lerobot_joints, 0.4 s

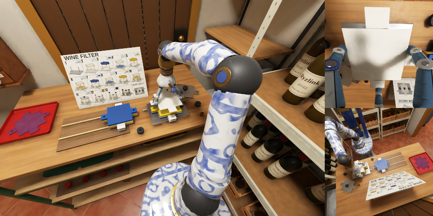R joints 41 26 50 92 -20 73 -50, 515 -31 104, -1 1 -100, 46 89 0, 142, tips 0 -83 145, 67 36 147, -69 39 146. Torso joints 419. Base. Camera 16 129 592, 65 -18 -74, -27 -96 0
{"j1.pos": 41.3, "j2.pos": 25.9, "j3.pos": 50.3, "j4.pos": 91.8, "j5.pos": -20.1, "j6.pos": 72.7, "j7.pos": -50.3, "grip.pos": 100, "thumb_x.pos": 0.0, "thumb_y.pos": -83.1, "thumb_z.pos": 145.0, "index_x.pos": 66.7, "index_y.pos": 36.4, "index_z.pos": 146.8, "middle_x.pos": -68.9, "middle_y.pos": 38.8, "middle_z.pos": 145.8, "t1.pos": 419.4, "forward.pos": 0.0, "left.pos": 0.0, "turn_left.pos": 0.0}

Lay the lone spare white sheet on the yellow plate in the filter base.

{"j1.pos": 40.1, "j2.pos": 28.6, "j3.pos": 48.3, "j4.pos": 96.3, "j5.pos": -22.2, "j6.pos": 66.5, "j7.pos": -48.6, "grip.pos": 90, "thumb_x.pos": 0.0, "thumb_y.pos": -78.0, "thumb_z.pos": 146.7, "index_x.pos": 55.7, "index_y.pos": 33.4, "index_z.pos": 149.8, "middle_x.pos": -56.9, "middle_y.pos": 33.8, "middle_z.pos": 149.8, "t1.pos": 419.5, "forward.pos": 0.0, "left.pos": -0.2, "turn_left.pos": 0.0}
